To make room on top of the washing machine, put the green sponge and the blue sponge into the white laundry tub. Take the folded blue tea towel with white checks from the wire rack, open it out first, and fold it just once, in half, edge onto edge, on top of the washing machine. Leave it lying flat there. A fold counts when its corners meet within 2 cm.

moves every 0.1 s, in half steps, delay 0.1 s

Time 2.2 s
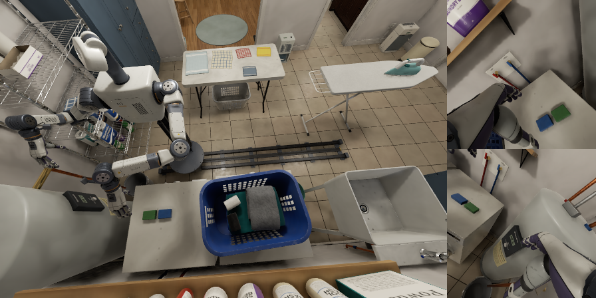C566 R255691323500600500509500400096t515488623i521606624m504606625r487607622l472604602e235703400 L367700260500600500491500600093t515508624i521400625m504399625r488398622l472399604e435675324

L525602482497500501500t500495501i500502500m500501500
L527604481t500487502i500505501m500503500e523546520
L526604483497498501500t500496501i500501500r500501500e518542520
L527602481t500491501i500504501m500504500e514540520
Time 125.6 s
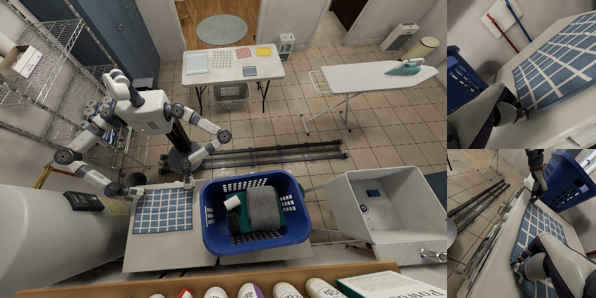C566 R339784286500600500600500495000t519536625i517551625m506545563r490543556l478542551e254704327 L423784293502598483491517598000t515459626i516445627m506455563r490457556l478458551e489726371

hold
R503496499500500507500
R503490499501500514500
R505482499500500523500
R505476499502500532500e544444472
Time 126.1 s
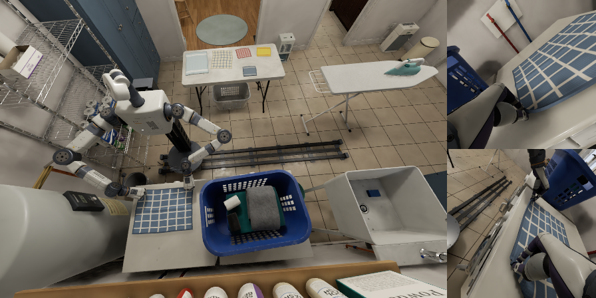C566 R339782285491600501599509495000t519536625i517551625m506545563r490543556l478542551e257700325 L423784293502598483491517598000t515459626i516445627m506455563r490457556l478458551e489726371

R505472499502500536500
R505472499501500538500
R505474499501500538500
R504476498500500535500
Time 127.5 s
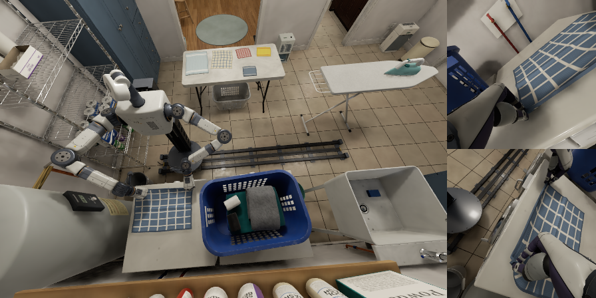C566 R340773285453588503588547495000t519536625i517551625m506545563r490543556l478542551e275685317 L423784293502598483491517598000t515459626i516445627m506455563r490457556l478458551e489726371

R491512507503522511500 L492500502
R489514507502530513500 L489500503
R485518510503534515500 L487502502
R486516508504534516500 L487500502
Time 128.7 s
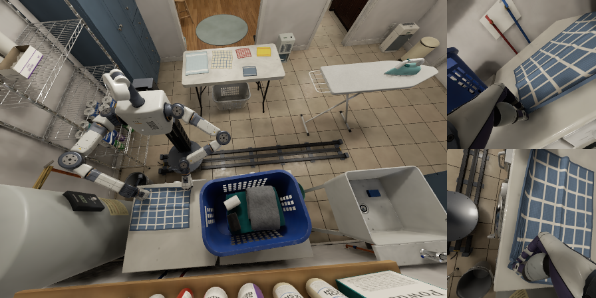C566 R337782287444579526571562467000t518536625i517550625m506545563r490543556l478542551e283689313 L420784294502598483491517598000t515459626i516445627m506455563r490457556l478458551e488727370

R516510489500500500500 L515500502
R515510490 L515502502
R510508492
L504500500
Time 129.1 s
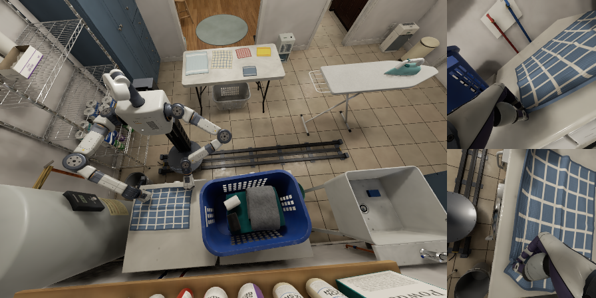C566 R340785285444579526571562467000t518536625i517550625m506545563r490543556l478542551e286692313 L423784294502598483491517598000t515459626i516445627m506455563r490457556l478458551e490726372

R500500500
hold
hold
hold
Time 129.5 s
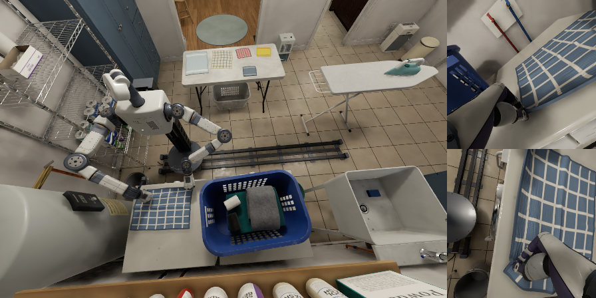C566 R340785285444579526571562467000t518536625i517550625m506545563r490543556l478542551e286692313 L423784294502598483491517598000t515459626i516445627m506455563r490457556l478458551e490726372

Lt503466485i506532484
Rt499522491i504481491m500500502r500499502l500499501 Lt502476490i504522490m500500502r499501502l500501501
Rt498504497i500503499m500500506r500499504l501498505 Lt500498497i500500498m500501506r500501504l501502505
Rt497491499i499516500m500497509r500497507l501498507 Lt500511499i498486500m500502509r500500506l500501505
Rt496488499i498518500m500499508r500498507l501498506 Lt499517498i498485499m500501505r500501504l501502507
Rt497488500i498517499m500499504r500499505l500499504 Lt499517499i499487499m500500502
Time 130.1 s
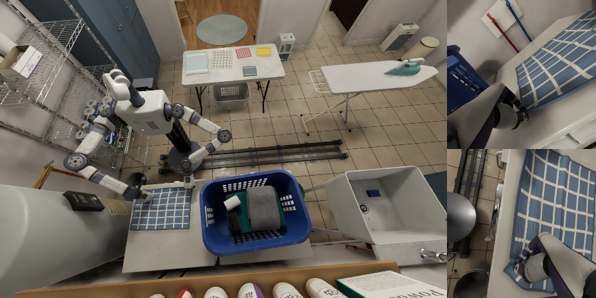C566 R340785285444579526571562467003t516533624i516559625m506543570r490540562l479540556e286692313 L424784294502598483491517598002t516464625i515438626m506457570r490458561l478460555e490726372

Rt499495500i499511500m500500502r500500502 Lt500508499i500496499m500500502r500500502
Ri499510501m500500502r500500502l500500501 Lt500502500i500501500m500501503r500500502l500500501
Lm500500502r500500502
R501502498i498509502 Lm500500502r500500502
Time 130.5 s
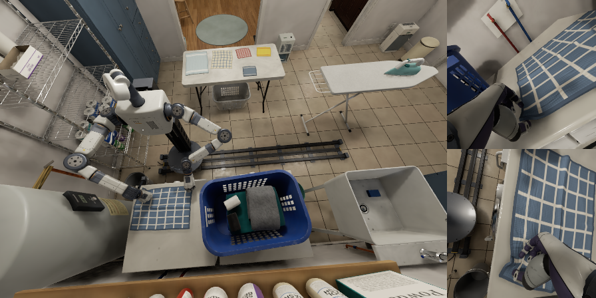C566 R340784285444579526571562466015t515525624i516566624m506543574r490540566l478539559e286691313 L423784294502598483491517598017t515476624i515431625m507457573r490459564l479461560e490726372

R500500500 Lt500499500r500500502
R500498500 Lr500501501
Ri499508502 Lr500501501
R500500500
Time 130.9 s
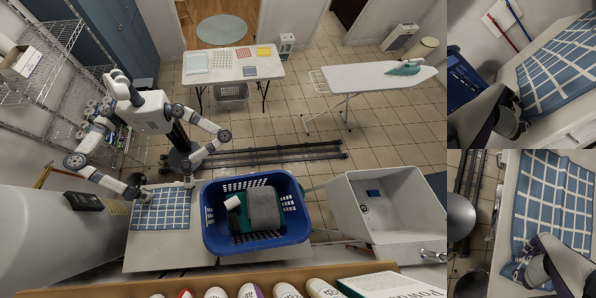C566 R340784285444579526571561466016t515525624i515569625m506543575r490540566l478539559e286691313 L424784294502598483491517598016t515475624i515431625m507457574r490460566l479461560e490726372

R500496500 L500498500
R500480500 L500482500
R500464500i499504500 L501462498
R498446496i500499500e491464507 L501446494
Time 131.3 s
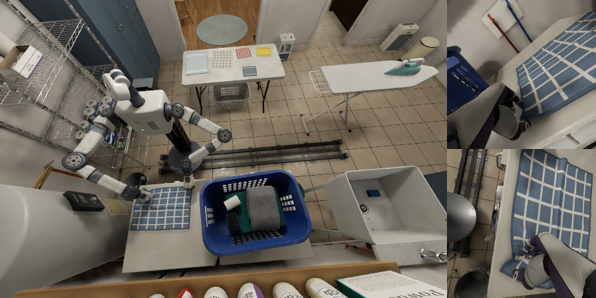C566 R340780285444579526571562467019t515525624i514575626m506543575r490540566l478539559e285689313 L424781294502598483491517598016t515475624i515432625m507457574r490460566l479461560e490725372

R495440493500502500500i500495499 L503440490
R492450486496510495500i501494499 L505450487502500501500
R488468481489520491500 L508468482504500500500
R481480473484528488500 L508480475504500500500e499482486
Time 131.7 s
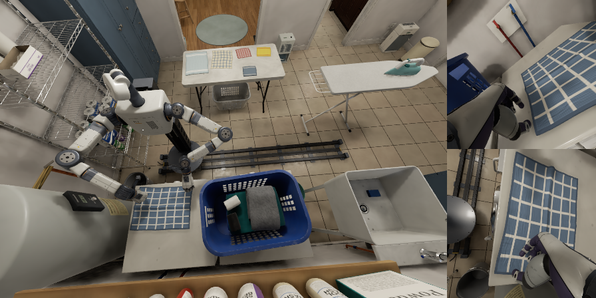C566 R339770282448581526571558460017t515525624i515569625m506543575r490540566l478539559e281683315 L425771291501599484491516598016t515475624i515432625m507457574r490460566l479461560e491721371

R476484470484532488500 L510484471504500500500
R475484467484532488500 L511484469506500501500
R477484468482530487500 L513484466506500501500
R478484466482530487500e468484516 L513484466504500500500
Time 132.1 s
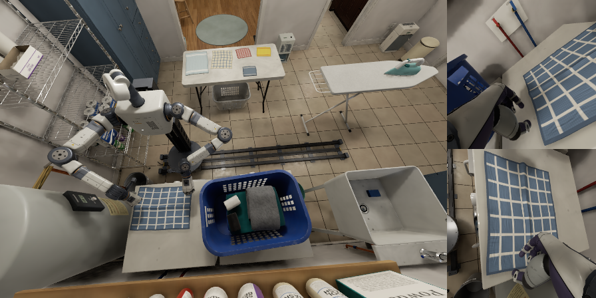C566 R335767276462589526564546438016t515525624i515569625m506543575r490540566l478539559e273680318 L427768285501599488491512599016t515475624i515432625m507457574r490460566l479461560e490718367

R477484468482532487500e472482516 L513486466504500500500
R475484467482532487500 L513484466504500500500
R475486467482532487500 L514484469507500500500
R475484467482532487500e469502514 L512482468
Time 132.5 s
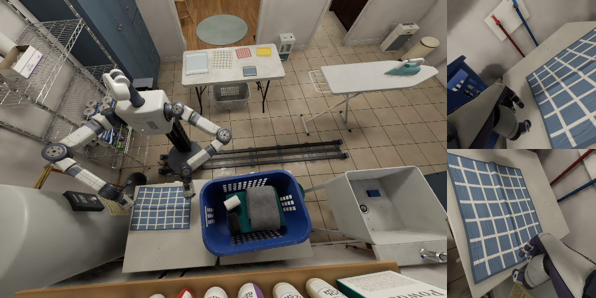C566 R330764269475594522551532420016t515525624i515569625m506543575r490540566l478539559e267678322 L429765279501600492491508599016t515475624i515432625m507457574r490460566l479461560e489716364

R477486468484530488500e467514513 L512484468504500500500
R477486468484530488500e469512514 L513484466504500500500
R477486468481530489500 L513484466506500501500
R477484468481532489500 L513486466506500501500
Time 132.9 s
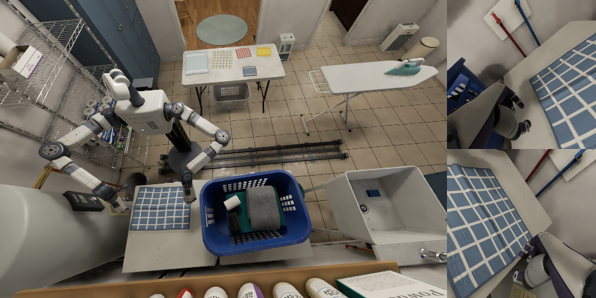C566 R327761263486598515537520409016t515525624i515569625m506543575r490540566l478539559e262679324 L432762273500600495491505599016t515475624i515432625m507457574r490460566l479461560e487715361

R476486470482532487500 L515484467504500500500
R479488472484530488500 L513486470504500500500
R481488473485526489500 L510486471504500500500
R485492478488520493500 L509490477
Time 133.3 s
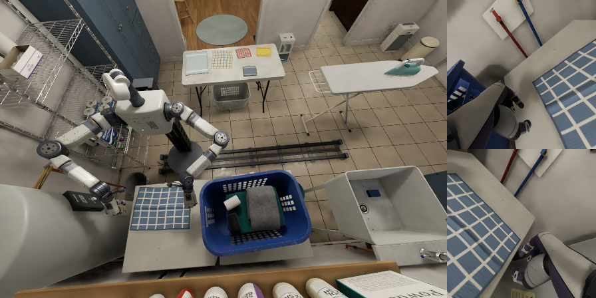C566 R322758256497600504515504401016t515525624i515569625m506543575r490540566l478539559e258680327 L434758266500600499492501600016t515475624i515432625m507457574r490460566l479461560e485714356

R489494484491514495500 L506494485
R494496494495508497500 L504496493
hold
hold
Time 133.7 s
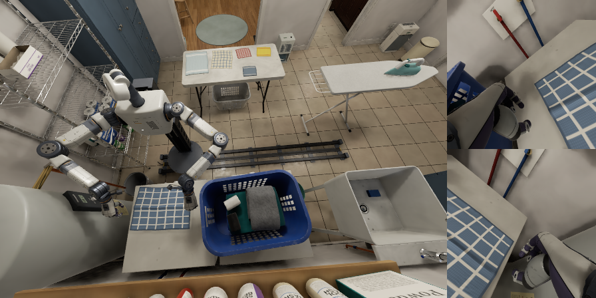C566 R320757254500600500508500400016t515525624i515569625m506543575r490540566l478539559e256681327 L435757264500600500492500600016t515475624i515432625m507457574r490460566l479461560e484713355

hold
R505516503t500499500i500501500 L491516499
R512532507500502500500t500504499i500495499m500500499r500500499 L480532498501502498500t500496499i500505499m500499499r500500499l500500499
R518554513502504501500t500502500i500498500r500501500e519518483 L466554494503504499500t500501500i500501500m500499500r500499500l501500500
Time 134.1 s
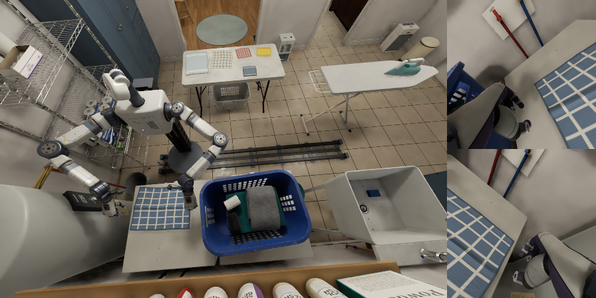C566 R321760255500600500508500400016t515525624i515568625m506543574r490540566l478539559e257682326 L433760264500600500492500600014t515474624i515433625m507457574r490460566l478461559e483715354

R521568515500506500500t501506499i501494499r500500499e523524481 L457568491500506500500t500497499i500504499r500500499
R522576518500506500500t500498501i500502501m500501501r500500501 L452576491499506502500t500493499i501507499m500500498r500500497l500499498
R522574518500506500500t500505499i500495499m500501499r500500499l500500499 L456574493500506500500t501490498i501509498m500500497l501500497e475530483
R517560515t500498501i499502501m500500501r500500501l501500500 L466560494500504500500t500504501i500497501m500500501r500500501l500500501e477522484
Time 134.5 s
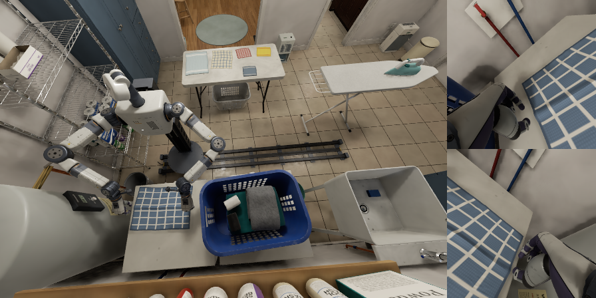C566 R325773257500600500504500400012t515528624i516566625m506543574r490540566l478539559e261686323 L426773262500600500496500600007t515469623i516438624m507456572r490460564l479461558e479720351

R511546509500504500500 L479546497t500506502i499493502l500500502
R504538505m500500501l500500501 L489538498500502500500
R503532502i500501500 L494534499
R502530501 L498530499i500499500
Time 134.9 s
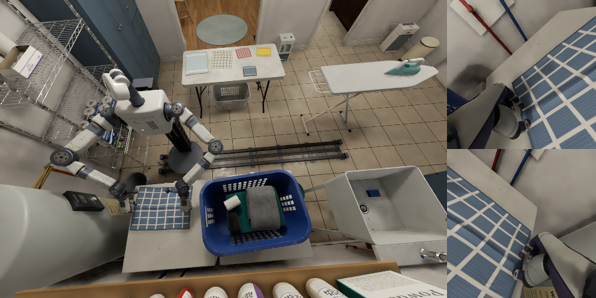C566 R327783259500600500502500400014t515527625i515567626m506543575r490540567l479539560e264694321 L421783261500600500498500600014t515473625i515433626m507456574r490460566l479461559e475725349

R500526500 L500528500
R500518500r500500499
L500506500
hold
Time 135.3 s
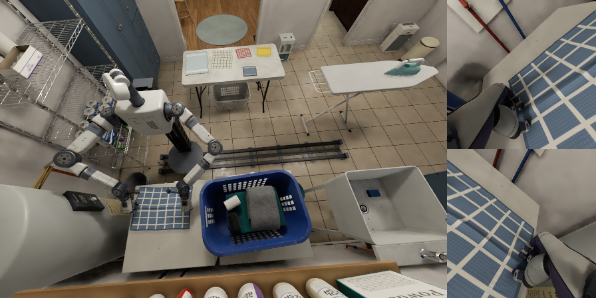C566 R328786259500600500502500400014t515527625i515567626m506544575r490540566l478539560e265696320 L421786261500600500498500600014t515473625i515433626m507456574r490460566l479461559e474726349

hold
hold
Rt500506500i500495500 Lt500494500i500506500
hold
Ri500494500 Lt500494500i500507500
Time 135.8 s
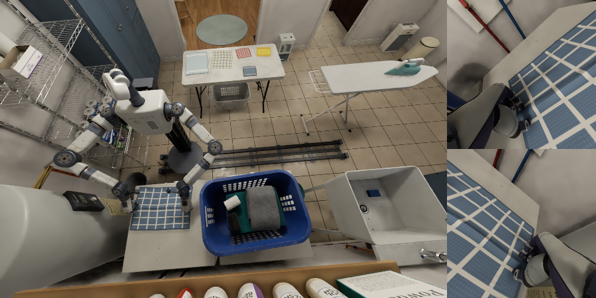C566 R328786259500600500502500400009t515530625i515564626m506544575r490540566l478539560e265696320 L421786261500600500498500600008t515470625i515437626m507456574r490460566l479461559e474726349

Rt500505500i500494500 Lt500495500i501507500
Rt500505500i501494500 Lt500495500i501507500
Rt500505500i501493500 Lt500494500i501507500
Rt500506500i501493500 Lt500494500i501507499
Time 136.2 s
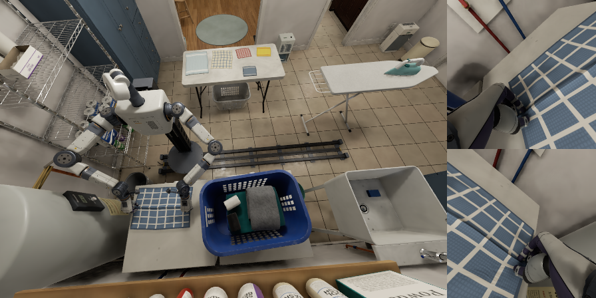C566 R328786259500600500502500400001t515535625i516558626m506544575r490540566l478539560e265696320 L421786261500600500498500600000t515464625i516443627m507456574r490460566l479461559e474726349

Rt500506499i501493499 Lt500494499i501509498
Rt500507499i501492498 Lt500492499
Rt500508500i501492498 Lt500491498i501508498
Rt500509497i501491497m500500499l501500499 Lt501480493i503519493m500500498r500500498l500500498
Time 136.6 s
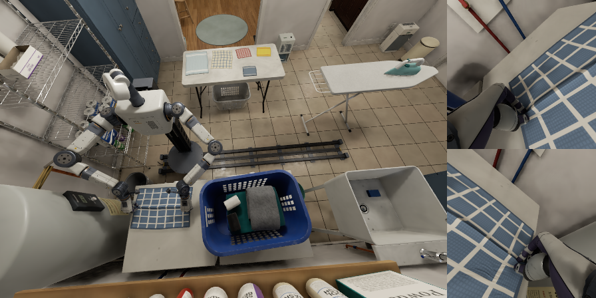C566 R328786259500600500502500400000t515538626i516555626m506544575r490540566l478539560e265696320 L421786261500600500498500600000t515463626i516445626m507456574r490460566l479461559e474726349

Rt502520492i504479492m500500497r500500498l501500498 Lt503471487i506529486m500500497r500500497
Rt503530486i506469485r500500497l501500497 Lt503468485i506532484m500500497l501500497
Rt504533485i507468484m500500497r500500497 Lm500500497r500500497
Rm500500497r500500497l501500497 Lm500500497r500500497l501499498
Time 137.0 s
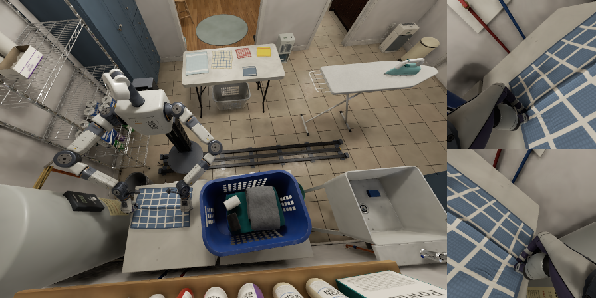C566 R328786259500600500502500400000t515538625i516553626m506544571r490540563l479539557e265696320 L421786261500600500498500600000t515461625i516446626m507456571r490460562l479461556e474726349

Rm500500497r500500497 Lm500500497r500500497l501500498
Ri506469484m500500497r500500497l500500498 Lm500500497r500500497l500500498
Rm500500497r500500497l500500498 Lt503468485m500500497l500500498
Rm500500497l500500498 Lm500500497r500499497l500500498
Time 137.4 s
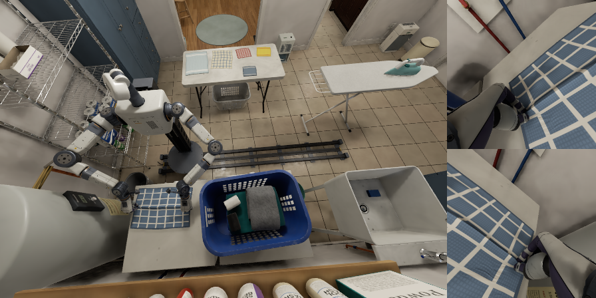C566 R328786259500600500502500400000t515538625i517553626m506544567r491540560l479539554e265696320 L421786261500600500498500600000t516461625i517446626m507456567r491460559l479460554e474726349

R498502499m500500497r500501498l500501498 L500502500500500500500m500500497l500499498
R500492496m500500497 L501492498
R501478491500498500500m500501498r499501498l500501499 L503478495m500499498r499499499l500499499
R503458488497498501500m500501498r499501499l500501499e499474502 L505456491497498501500l500499499
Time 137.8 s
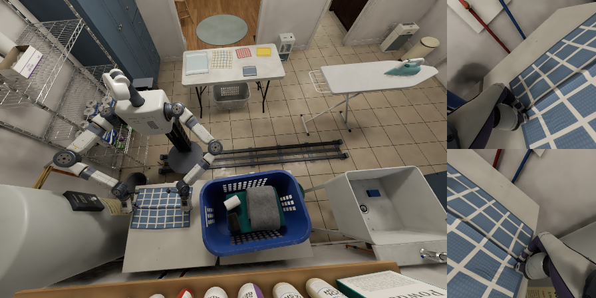C566 R328784258500600500503500400000t515538625i517553626m506544564r490541557l479540552e264695320 L421785261500600500498500600000t516461625i517446626m507456563r490459557l479459552e475726349

R505442487496498500500e501460503 L506440490r499499499
R508432482r500502499l500501499e503460502 L505430487496498500500r500498499
R511428477497498501500e502462504 L507428483
R512428468496498500500e506468501 L510430476496498500500
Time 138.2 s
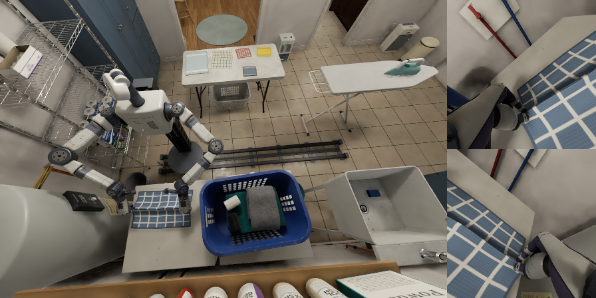C566 R329771255500600498504498400000t515538625i517553626m506545563r490542556l478541551e265687321 L423771258500600497496503600000t516461625i517446626m507455563r490457556l478459551e476720348

R513434461496498500500e513472498 L513434470496498500500
R515438455494496499500e519474495 L514436464494498499500
R518440453491496499500 L515442462491496499500
R519444448491496499500 L515444458491496499500
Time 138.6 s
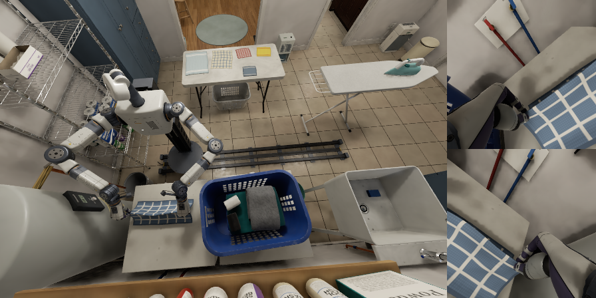C566 R332758246500600493506493400000t515538625i517553626m506545563r490543556l478541551e268682320 L425758251500600493494507600000t516461625i517446626m507455563r490457556l478459551e475716345

R520448447491496499500 L518448457491496499500
R515454451491498499500 L516454461491496499500e490478485
R513462459493498500500 L512462468e493478489
R511470469496498500500 L510470476496498500500
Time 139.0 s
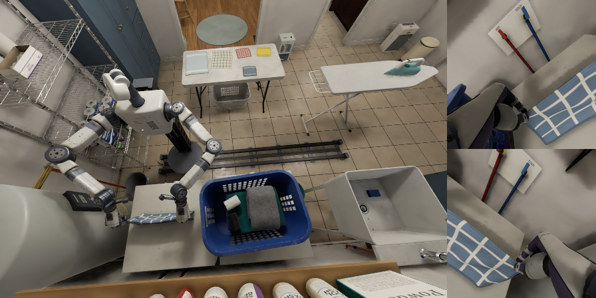C566 R336749236501599488508488401000t515538625i517553626m506545563r490543556l478541551e273680319 L428749243501599488492512599000t515461625i517446626m507455563r490457556l478459551e473711342

R508480479496498500500 L507480483
R504490489 L503490490
L500496496498500499500
hold
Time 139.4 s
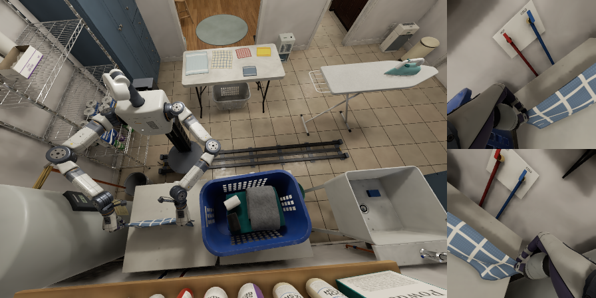C566 R337746233501599486509486401000t515538625i517553626m506545563r490543556l478541551e274680318 L429746241501599487491513599000t515461625i517446626m507455563r490457556l478459551e472710341

hold
hold
hold
hold
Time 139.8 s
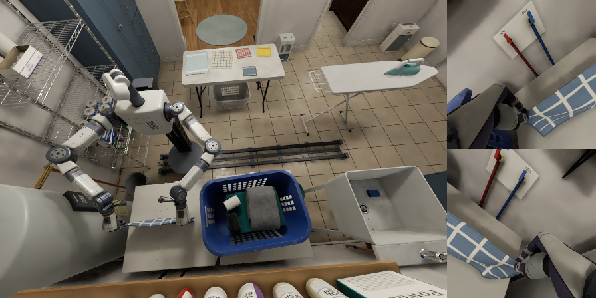C566 R337746233501599486509486401000t515538625i517553626m506545563r490543556l478541551e274680318 L429746241501599486491514599000t515461625i517446626m507455563r490457556l478459551e472710341

hold
hold
hold
hold
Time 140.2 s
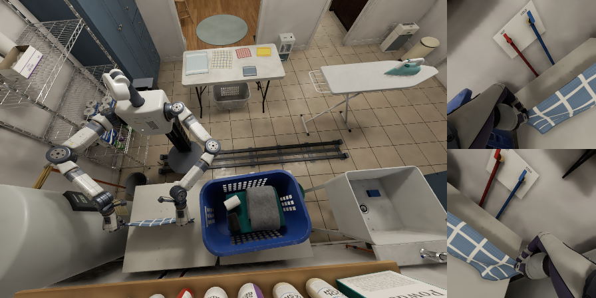C566 R337746233501599486509486401000t515538625i517553626m506545563r490543556l478541551e274680318 L429746241501599486491514599000t515461625i517446626m507455563r490457556l478459551e472710341

R499508513498500499500 L499510513497500501500
R498520527497500498500 L498520527496500500500
R495534544494500499500 L495534544494500499500
R494542554493500500500e471510511 L494542554493500500500
